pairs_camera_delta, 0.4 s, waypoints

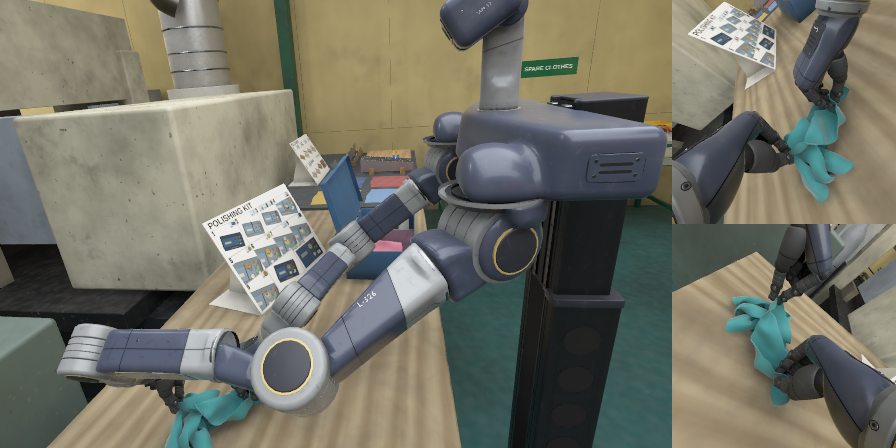R -170 343 776, 7 93 35, -97 -1 23, 0, tips 17 41 124, 21 56 126, 4 49 126, -12 47 122, -27 49 109. L -296 331 712, 8 93 36, -10 36 -93, 0, tips 15 -40 126, 17 -52 126, 6 -45 63, -10 -43 56, -22 -42 51. Base. Camera 603, -8 -93 -35

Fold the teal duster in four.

R: position x=+1 y=-25 z=-4 rotation rx=+0.0 ry=-1.0 rz=-0.9 grip=+1 thumb thumb_x=+1 thumb_y=+19 thumb_z=-8 index index_x=-1 index_y=-11 index_z=-4 middle middle_x=+0 middle_y=-6 middle_z=-3 ring ring_x=+0 ring_y=+0 ring_z=+0 little little_x=+0 little_y=+0 little_z=+0 | L: position x=+2 y=-20 z=-8 rotation rx=-0.5 ry=-2.5 rz=-1.1 thumb thumb_x=+1 thumb_y=-23 thumb_z=-8 index index_x=+3 index_y=+21 index_z=-9 middle middle_x=+0 middle_y=+0 middle_z=+0 ring ring_x=+0 ring_y=+0 ring_z=+0 little little_x=+0 little_y=+0 little_z=+0 | base forward=+0 left=+0 turn_left=+0.0
